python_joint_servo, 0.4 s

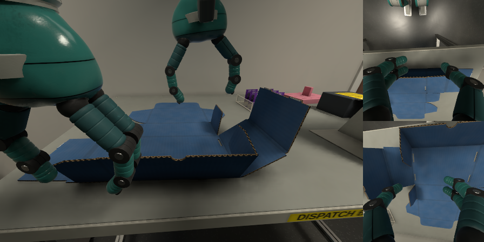R joints 101 35 -75 85 94 -98 -23, 479 -44 1000, 0 -14 -99, -6 99 -14, 84, tips 0 -52 145, 12 48 146, -12 48 145. L joints 89 56 -74 134 85 -87 5, 318 110 944, 7 1 -100, 4 100 1, 67, tips 0 44 144, 12 -40 143, -12 -39 143. Torso joints 477. Base. Head 0 25. Camera 200 0 1063, 91 0 -42, 0 -100 0
right.servo_j([1.770, 0.611, -1.300, 1.476, 1.635, -1.704, -0.400])
right.gripper.move(0.084)
right.move_thumb(0.000, -0.052, 0.145)
right.move_index(0.012, 0.048, 0.146)
right.move_middle(-0.012, 0.048, 0.145)
left.servo_j([1.559, 0.974, -1.286, 2.342, 1.489, -1.511, 0.089])
left.gripper.move(0.067)
left.move_thumb(0.000, 0.044, 0.144)
left.move_index(0.012, -0.040, 0.143)
left.move_middle(-0.012, -0.039, 0.143)
torso.move(0.477)
base.move(0.000, 0.000, 0.000)
head.move(0.000, 0.436)

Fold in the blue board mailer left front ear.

right.servo_j([1.675, 0.609, -1.334, 1.494, 1.575, -1.573, -0.403])
right.gripper.move(0.090)
right.move_thumb(0.000, -0.054, 0.146)
right.move_index(0.012, 0.053, 0.147)
right.move_middle(-0.012, 0.053, 0.146)
left.servo_j([1.555, 0.974, -1.288, 2.334, 1.491, -1.509, 0.080])
left.gripper.move(0.057)
left.move_thumb(0.000, 0.042, 0.141)
left.move_index(0.012, -0.040, 0.142)
left.move_middle(-0.012, -0.041, 0.142)
head.move(-0.001, 0.436)
